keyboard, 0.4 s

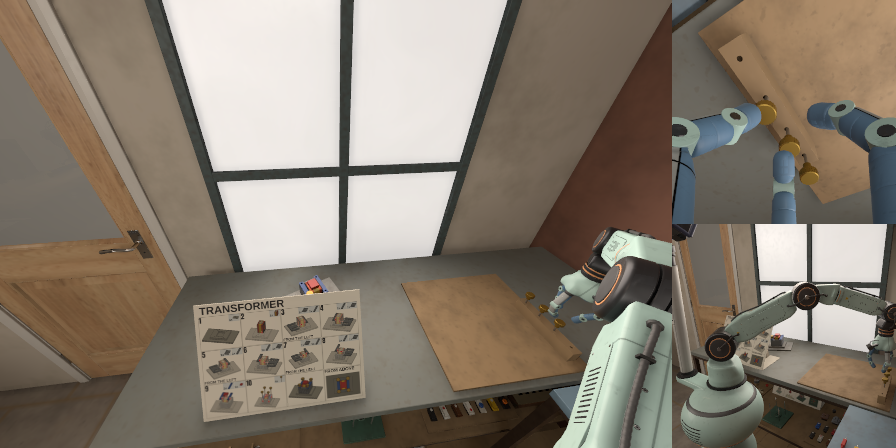R 687 586 429, -1 100 -1, -61 0 79, 40, tips 0 -28 147, 25 14 146, -24 14 147. Base. Camera 734, 0 53 85, 100 0 0

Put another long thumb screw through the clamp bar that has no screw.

> d5 f12 s2 x1
